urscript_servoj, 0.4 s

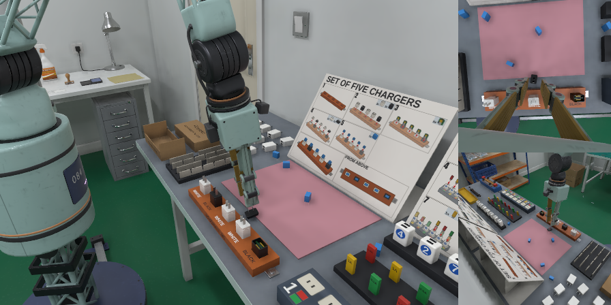R joints 24 39 126 40 12 -76, 635 -215 80, 14 9 -99, 24 -97 -5, 37. Torso joints 157. Base. Camera 573 -895 536, 3 89 -45, 100 -6 -5
servoj([0.4137, 0.6839, 2.1988, 0.6977, 0.2131, -1.3322])
rq_move(202)
set_torso([0.157])
set_base([0.000, 0.000, 0.0000])

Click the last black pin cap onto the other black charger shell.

servoj([0.4146, 0.7172, 2.2245, 1.1052, 0.1673, -1.7224])
set_base([0.000, 0.000, 0.0003])
